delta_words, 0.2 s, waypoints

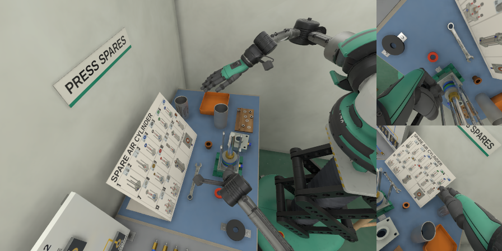R 118 482 610, -10 99 1, -99 -10 -8, 29, tips 55 104 75, 27 143 97, 4 153 101, -18 144 98, -40 123 85. L 97 614 330, 24 32 92, 8 -95 31, 0, tips 21 -44 80, 18 -48 125, 6 -44 75, -10 -40 66, -22 -39 60. Base. Camera 729, -7 74 67, 100 10 0

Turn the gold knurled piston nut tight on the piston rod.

R left 10 down 11 near 48 cw 4 tipleft 5 open 1t500500499i500499500r500500500l500500500 L right 2 down 15 away 2 tipnear 5 ccw 1 tipleft 1t501500500i500500500m500500500r500500500l500500500 B500500500
